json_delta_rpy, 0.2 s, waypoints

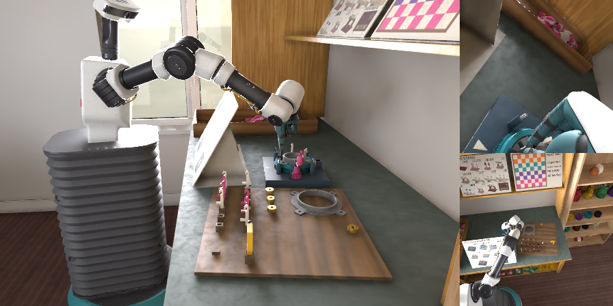R 583 -375 110, 6 3 -100, 32 95 5, 0, tips 16 40 124, 17 55 125, 7 45 63, -10 43 56, -22 41 51. Base. Camera 160 -1371 477, 22 91 -34, 97 -24 -2

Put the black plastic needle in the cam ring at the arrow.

{"arm": {"position": {"x": 0.7, "y": -0.5, "z": -6.0}, "rotation": {"roll": 0.0, "pitch": -0.1, "yaw": 0.0}, "thumb": {"thumb_x": 1.5, "thumb_y": 11.0, "thumb_z": -4.0}, "index": {"index_x": 1.5, "index_y": -10.6, "index_z": -4.3}, "middle": {"middle_x": 0.0, "middle_y": 0.0, "middle_z": -0.2}, "ring": {"ring_x": -0.4, "ring_y": -0.5, "ring_z": -0.2}, "little": {"little_x": 0.4, "little_y": 0.0, "little_z": -0.1}}}
